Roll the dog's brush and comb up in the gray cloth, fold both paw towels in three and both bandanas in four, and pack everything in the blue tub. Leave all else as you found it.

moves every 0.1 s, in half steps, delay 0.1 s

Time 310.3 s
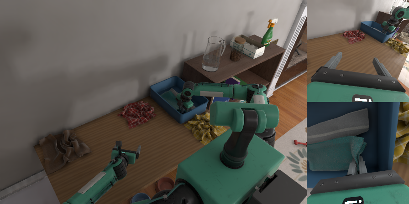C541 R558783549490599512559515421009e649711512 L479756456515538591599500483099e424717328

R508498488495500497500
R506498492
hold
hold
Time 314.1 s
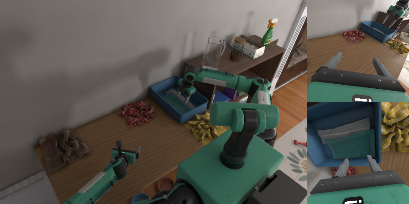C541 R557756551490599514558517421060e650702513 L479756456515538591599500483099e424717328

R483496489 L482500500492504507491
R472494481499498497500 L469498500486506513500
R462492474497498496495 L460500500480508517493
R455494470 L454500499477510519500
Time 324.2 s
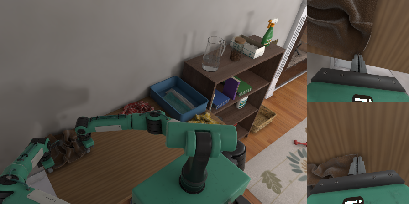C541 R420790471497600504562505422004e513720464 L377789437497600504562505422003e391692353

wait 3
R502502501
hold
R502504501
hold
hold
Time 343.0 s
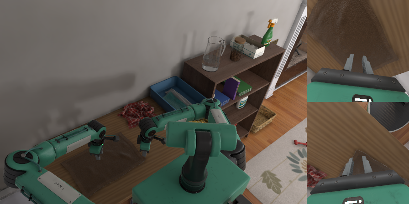C541 R500772458496600507482506402029e586723493 L441769450496600506482505402028e401681371

R500500504493536501500 L534502583496534500500e556522574
R498502504496534500500 L539504585497536501500e567522579
R498502504496534500500 L546506591497536501500e576528580
R498506504495534502500 L547508592497534501500
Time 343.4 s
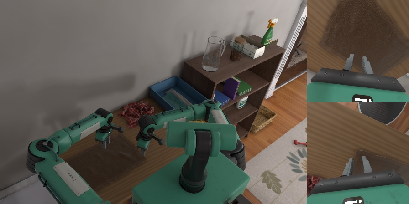C541 R500773459497600503458501409029e587725492 L448769469497600502458500409028e413686387

R498508504495534502500 L549510588497534501500
R499508502496534500500e505508498 L548512581497534501500
R497508501496534500500e501504498 L546514573497534501500
R497510501496534500500 L539516560499534502500
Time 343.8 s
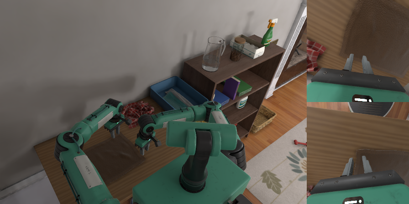C541 R500775460497600499436498423029e588727492 L458772488498600499436498423028e431694403

R497514501497530501500 L534518547499530502500
R497518501497518501500 L526524533499518502500
R497522501 L519528523
R498518499 L511524513
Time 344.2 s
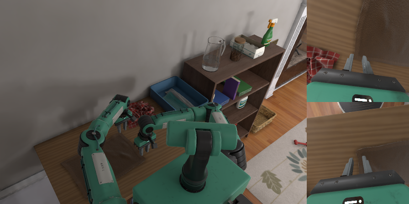C541 R499778461497600497422496438029e588729491 L466776499497600496422496438028e448701411

R497512496 L507516504502500501500
R497504496 L503506499
R499500497
hold
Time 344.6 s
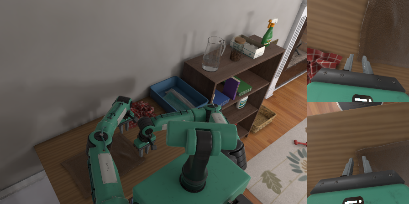C541 R499781461497600497422496438029e588730490 L467780502497600497422496438028e454705413

hold
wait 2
R498498495 L496496494
hold
L498498495
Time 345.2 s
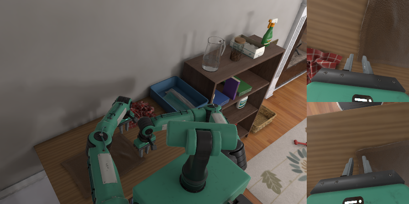C541 R499781461497600497422496438029e588730490 L467780501497600497422496438028e453705413

hold
hold
R497504501 L497502496
R496512503 L492508498
R496520503 L489516499
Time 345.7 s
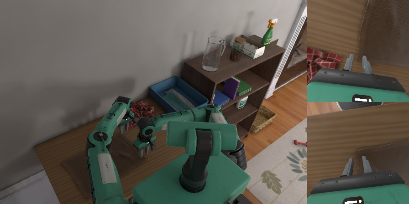C541 R499782461497600497422496438029e588730490 L467781501497600497422496438028e453705413

R496524503 L488520501
R496524503 L492520498
R498520499 L497518496
R499512497 L500514496
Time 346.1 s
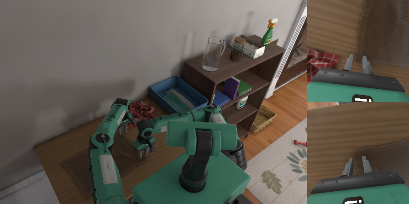C541 R498787462497600497422496438029e588732490 L465785502497600497422496438028e455708413

R499506497 L502506496
hold
L500498496
hold
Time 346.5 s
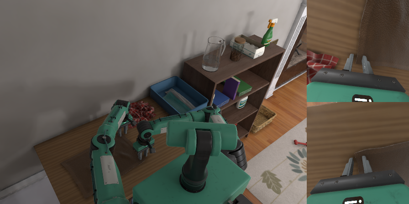C541 R498789462497600497422496438029e588733489 L465787502497600497422496438028e456710413

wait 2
R501500498 L500500496
R501504498 L500502496
R499504497 L500504496
R499504497 L500504496
R500504496 L498504495
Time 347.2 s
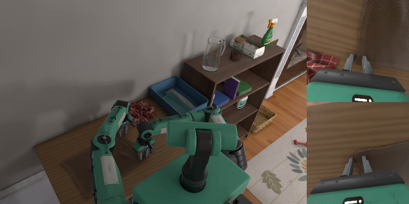C541 R498790462497600497422496438029e588734489 L465788502497600497422496438028e456711413

R500504496 L498504495
R499504497 L500504496
R499504497500500500496 L500504496500500500496
R497504496 L498504495
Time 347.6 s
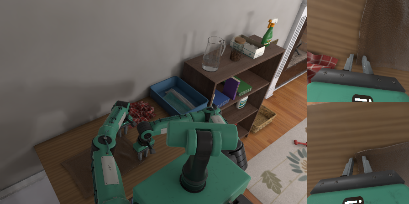C541 R498790462497600497422496438028e588734489 L465789502497600497422495438028e457711413

R498504495500500500496 L496504494500500500495
R496504494 L496504494
R496504494501500498494 L496504494501500498496
R496504494 L496504491
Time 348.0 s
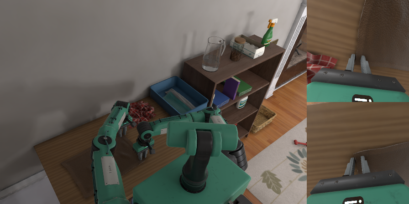C541 R497790462496600497422495438020e588734489 L464789502496600497422495438019e457711413

R496504494500500500496 L496504491500500500495
R496504494 L495504493
R496504494500500500496 L495504493500500500496
R495504493 L494504490
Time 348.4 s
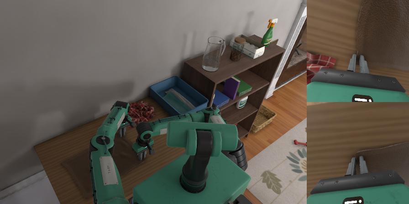C541 R497790461496600497422495438013e587734489 L464789501496600497422495438012e455711413

R493504492500500500497 L494504490500500500497
L493504492
R496506494 L493506492
hold
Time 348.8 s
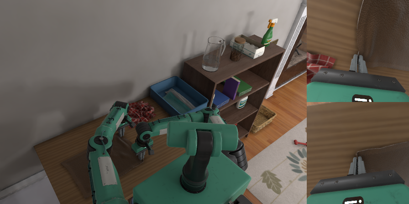C541 R496790460496600498422495438004e586735489 L463789501496600498422496438005e453710412

hold
R498504495 L496504494500500500490
hold
L498506495
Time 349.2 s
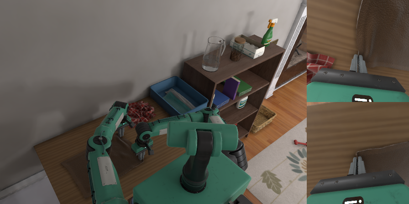C541 R496790460496600498422495438004e586735489 L463788500496600497422496438003e452710412

hold
L499506497
L500504496
hold
R499502497
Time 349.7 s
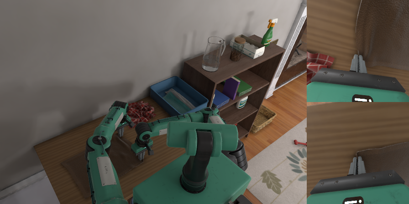C541 R496790460496600498422495438004e586735489 L462788500496600497422495438003e452710412

hold
R499504497 L501504498
hold
L502504496
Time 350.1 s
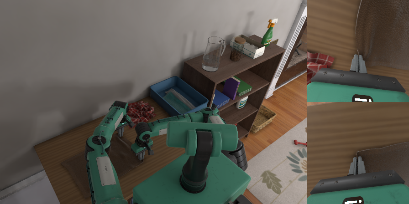C541 R496790460496600498422495438004e586735489 L462788500496600497422495438002e452710412

hold
hold
R499504497
hold
hold
hold
hold
hold
hold
hold
hold
L502502496
hold
L502504496
hold
hold
hold
hold
hold
hold
hold
hold
hold
hold
hold
hold
R499502497
hold
R499504497
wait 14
R496496495 L498496495
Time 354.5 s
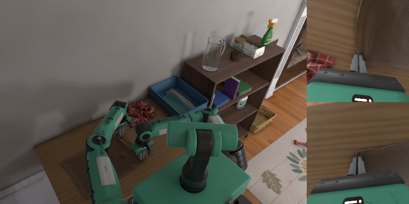C541 R496790460496600498422495438004e586735489 L462787500496600497422495438002e451710412

R495486493501500498500 L495486493
R488472489 L490472488
R485460486499500497500 L484460483501500498500
R482456482502500496500 L481454481502500496500
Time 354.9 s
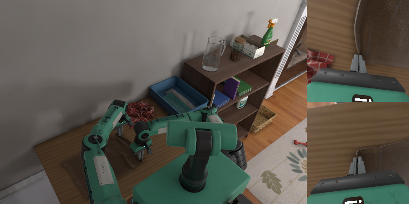C541 R494787459497600498422496438004e583734489 L461785499496600497422496438002e448708411

R479458480503500495500 L479456480503500495500
R477460479505500494500 L477460479504500493500
R475464478506500492500 L473464477505498491500
R472468476506500492500 L473468477506500492500e451482473
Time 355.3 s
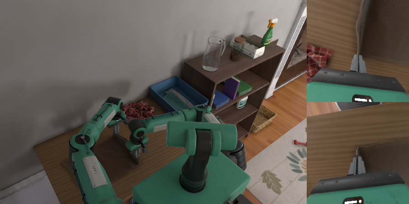C541 R489778455501600500422501438004e575731490 L456775495500600500421500438002e438702406

R471472474507500490500 L472472476507500490500e453482474
R471474474508500488500e430466500 L471474474508500488500e449490465
R469476473511500488500e426452500 L469476473510500485500
R467480472512500486500e420442497 L467480472512500486500
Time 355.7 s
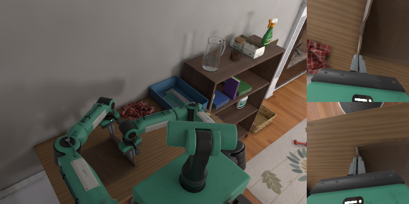C541 R484773451507600505422508438004e562727489 L451770491506600505422508438002e426698399

R465482471513500484500e418444489 L466482474513500484500
R467488472513500484500e418444485 L467490472511500483500
R467494472510500485500e422446480 L467494472511500483500
R467500472511500483500e422450473 L467500472513500484500
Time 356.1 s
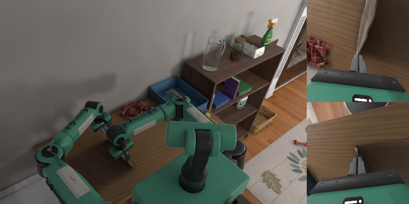C541 R476769445519597515424524440004e545715487 L443767485519597514424523440002e414698389

R467504472513500484500e423454467 L467504472513500484500
R468510470513500484500e420458459 L469510473514500482500
R469512473513500484500e423466454 L468512475514500482500
R471514474512500486500e426468451 L470514476513500484500
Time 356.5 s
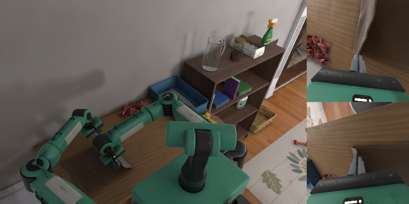C541 R469771439531592523428538443004e528705480 L436769480530593524427538443002e405703377

R473516477512500486500e432472449 L472516476510500485500
R475522478509500487500e438478450 L476524476509500487500
R475526478508500488500e442484447 L477528479509500487500e487542464
R477532479510500489500e450504449 L478532482511500488500e490536470
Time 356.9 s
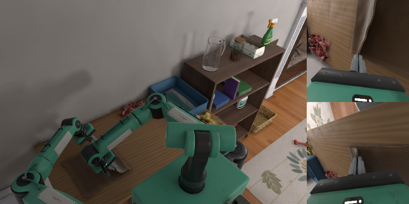C541 R463775434540586531432550446004e514698469 L430774475539587530432549446002e399710367

R481532481509500491500e457518453 L480530483510500489500e494530472
R484540483506500492500 L482540482506500492500
R484536487503500495500 L486536488505500494500
R489528490502498496500 L491528491505500496500
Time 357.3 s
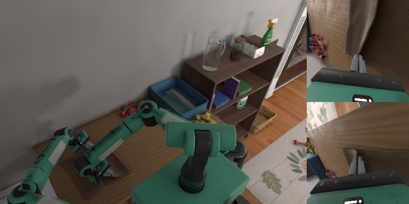C541 R458783430546581535436558450004e505701459 L425781471545582535436557449002e397717360

R495516493 L496518494
R500506496502500501500
R503502499 L503500499
L503498499
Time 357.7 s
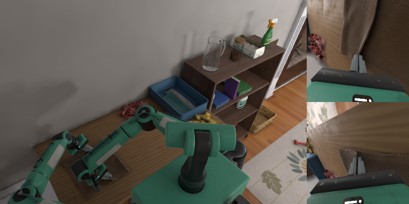C541 R457786429547581536437559450004e503705455 L424785470546581537437559450002e397721358

hold
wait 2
L504496500
R504498500 L505496503
L505498503
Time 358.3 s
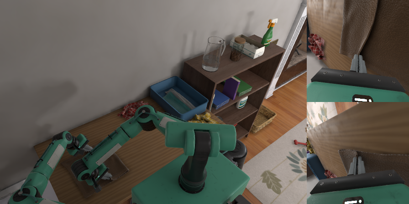C541 R457786429547581536437559450004e503705455 L424785470546581537437559450002e397721358

R504498502
hold
hold
hold
R503498499500500500512 L504498500500500500513
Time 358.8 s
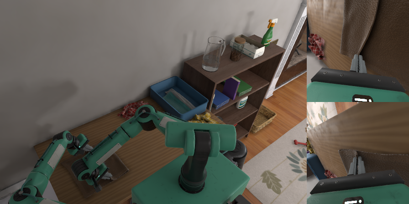C541 R457786430547581536437559450004e503705456 L424785470546581537436559450002e397721359

hold
hold
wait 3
R502494496 L499494497
R500490496499500502500 L496490494499498502500
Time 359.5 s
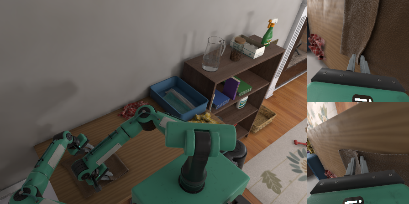C541 R457786430547581536437559450016e503705456 L424785470546581536437559450015e397721359

R496486491498500504500 L491484491
R490482488497500505500 L489480487496500503500
R485480486496500507500 L483480485495500506500
R481480484494500508505 L480480483494500508505
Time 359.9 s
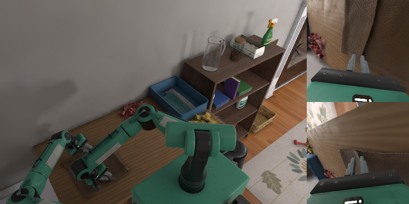C541 R455784428545582535436557449016e503704455 L422782469545582536436558449015e396719357

R475480478488500514500 L475478478490500515500
R470478476485500520508 L470478476485500521511e495458506
R467478472484500523500 L465476471482500522500e495452506
R464480470481500524500e505492507 L462478469482500522500e495456504
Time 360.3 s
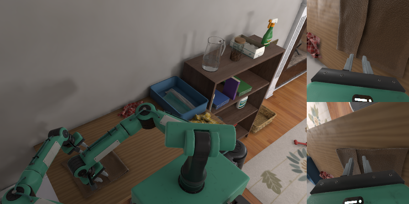C541 R450780424539587530432549446028e503702456 L418779465538587531432549446028e394713356

R460486468481500524500 L458486467481500524500e499466506
R458492467484500523500 L458494467481500524500e501468507
R459500466485500521500 L459502466485500521500
R457506465485500520500 L455504466485500520500
